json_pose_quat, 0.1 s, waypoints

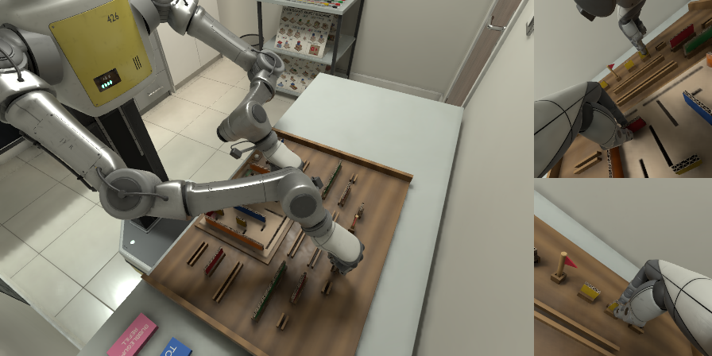R 848 -99 51, 0 0 -100, 100 0 0, 0, tips 17 41 134, 18 58 136, 7 48 68, -11 47 60. L 637 39 52, 4 1 -100, -100 -3 -4, 0, tips 17 -39 135, 18 -59 136, 7 -48 68, -11 -46 60. Base. Camera 865 -427 698, -35 55 -76, 86 50 -3
{"right": {"position": [0.848, -0.099, 0.051], "rotation": [0.001, 0.706, 0.708, 0.000], "gripper": 0.000, "thumb": [0.017, 0.041, 0.134], "index": [0.018, 0.058, 0.136], "middle": [0.007, 0.048, 0.068], "ring": [-0.011, 0.047, 0.060]}, "left": {"position": [0.637, 0.039, 0.052], "rotation": [0.018, -0.717, 0.696, -0.010], "gripper": 0.000, "thumb": [0.017, -0.039, 0.135], "index": [0.018, -0.059, 0.136], "middle": [0.007, -0.048, 0.068], "ring": [-0.011, -0.046, 0.060]}, "base": [0.000, 0.000, 0.000]}

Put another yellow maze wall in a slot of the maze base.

{"right": {"position": [0.837, -0.107, 0.092], "rotation": [0.002, 0.701, 0.714, -0.001], "thumb": [0.018, 0.054, 0.130], "index": [0.020, 0.046, 0.132], "ring": [-0.011, 0.045, 0.062]}, "left": {"position": [0.637, 0.039, 0.054], "rotation": [0.018, -0.717, 0.696, -0.008], "gripper": 0.001, "thumb": [0.016, -0.036, 0.134], "index": [0.017, -0.062, 0.135], "ring": [-0.011, -0.045, 0.061]}}
